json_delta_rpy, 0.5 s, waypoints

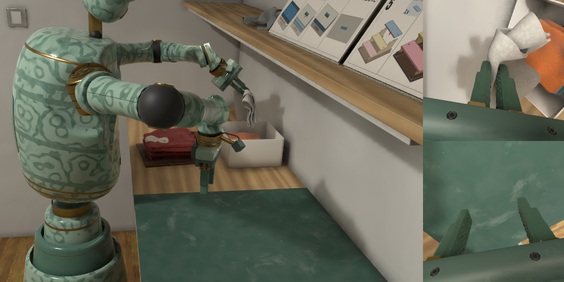R 383 -286 141, 0 0 -100, -41 -91 0, 60. L 621 217 276, 77 6 -63, -63 -4 -77, 8. Base. Camera 129 -1407 693, 21 91 -35, 98 -21 5

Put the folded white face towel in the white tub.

{"right": {"position": {"x": 0.0, "y": -0.1, "z": -0.1}}, "left": {"position": {"x": 34.6, "y": 18.9, "z": -0.8}, "rotation": {"roll": 0.0, "pitch": -1.4, "yaw": -4.1}, "grip": 0.04}}
